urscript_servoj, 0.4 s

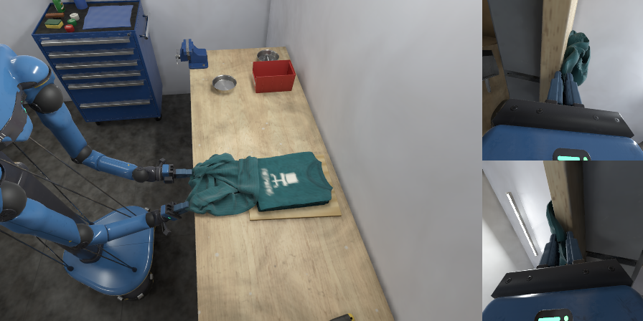R joints -29 2 58 -152 -66 62, 544 -68 850, 87 -1 50, 50 -1 -87, 18. L joints -26 -11 105 -69 -27 -21, 558 85 890, 99 -1 -10, 10 0 99, 9. Torso joints 627. Base. Camera 684 -647 1991, 10 58 -81, 99 -13 3
servoj([-0.5078, 0.0427, 1.0070, -2.6501, -1.1552, 1.0795]) # right
rq_move(205) # right
servoj([-0.4607, -0.1932, 1.8346, -1.2037, -0.4781, -0.3603]) # left
rq_move(231) # left
set_torso([0.627])
set_base([0.000, 0.000, 0.0000])

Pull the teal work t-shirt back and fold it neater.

servoj([-0.5063, 0.0414, 1.0130, -2.6498, -1.1500, 1.0779]) # right
rq_move(243) # right
servoj([-0.4604, -0.1910, 1.8418, -1.1853, -0.4814, -0.3806]) # left
rq_move(245) # left
set_base([0.000, 0.000, -0.0001])
